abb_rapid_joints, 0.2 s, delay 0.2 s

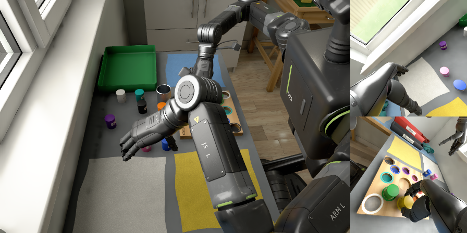R joints 71 79 -62 135 98 -58 -25, 350 -203 46, 0 0 -100, 26 97 0, 27, tips 16 25 124, 24 67 125, 7 67 125, -10 43 56, -22 42 51. L joints 100 41 -67 115 62 -97 66, 529 143 177, 0 0 -100, -100 0 0, 96, tips 15 12 123, 21 -106 124, 4 -106 125, -13 -107 122, -28 -104 102. Torso joints 153. Base. Camera 476 502 687, -1 -67 -74, -100 1 0
T_ROB_R: MoveAbsJ [70.5,78.7,-62.2,134.6,98.2,-57.6,-24.7], vmax, fine, tool0;
T_ROB_R: g_MoveTo 27.1;
T_ROB_R: Set_thumb [16.4,24.6,124.2];
T_ROB_R: Set_index [24.0,66.8,125.2];
T_ROB_R: Set_middle [6.5,66.6,124.9];
T_ROB_R: Set_ring [-9.8,42.8,56.1];
T_ROB_R: Set_little [-22.1,42.1,50.8];
T_ROB_L: MoveAbsJ [99.9,41.4,-67.3,114.7,62.0,-97.0,65.7], vmax, fine, tool0;
T_ROB_L: g_MoveTo 96.0;
T_ROB_L: Set_thumb [15.1,12.0,123.1];
T_ROB_L: Set_index [21.1,-105.7,124.2];
T_ROB_L: Set_middle [4.0,-106.2,125.3];
T_ROB_L: Set_ring [-12.5,-106.9,121.5];
T_ROB_L: Set_little [-28.1,-104.4,102.2];
Set_torso [152.6];
Set_base [0.0,0.0,0.0];

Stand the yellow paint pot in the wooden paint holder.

T_ROB_R: MoveAbsJ [70.5,78.7,-62.3,134.5,98.1,-57.5,-24.8], vmax, fine, tool0;
T_ROB_R: g_MoveTo 31.6;
T_ROB_R: Set_thumb [16.3,23.0,124.4];
T_ROB_R: Set_index [24.1,69.8,125.7];
T_ROB_R: Set_middle [6.5,69.5,125.1];
T_ROB_R: Set_ring [-9.9,43.0,56.0];
T_ROB_R: Set_little [-21.8,42.1,50.7];
